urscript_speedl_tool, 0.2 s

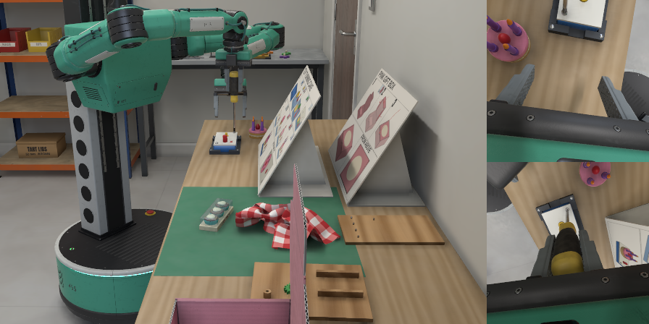R -33 400 1848, 0 100 0, 98 0 -19, 29. L -51 514 1947, -2 87 -50, -100 0 3, 85. Base. Camera 582, 0 34 94, 100 1 0

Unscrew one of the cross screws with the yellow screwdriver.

speedl(in_tool([0.004, -0.004, 0.000, -0.02, -0.03, -1.93]), a=5) # right
rq_move(253) # right
speedl(in_tool([0.000, 0.000, 0.000, 0.00, 0.00, 0.00]), a=5) # left
rq_move(59) # left
set_base([0.000, 0.000, 0.00])
